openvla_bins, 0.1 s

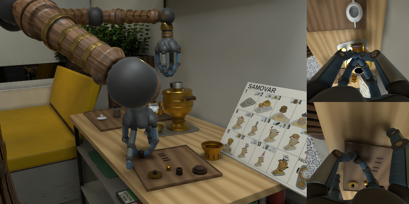R -46 190 1077, 4 98 22, 95 3 -31, 19, tips 0 -19 177, 115 0 177, 0 19 177, -116 0 177. L 77 -147 1461, 4 98 22, 39 -22 90, 5, tips 0 13 178, 12 0 177, 0 -12 178, -11 0 178. Base. Camera 451, -4 -98 -22

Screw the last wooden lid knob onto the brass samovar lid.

128 128 128 128 128 128 5 128 128 128 128 128 128 128 128 128 128 128 128 126 128 130 127 102 122 0 128 128 128 128 128 128 128 128 128 128 128 128 128 128 128
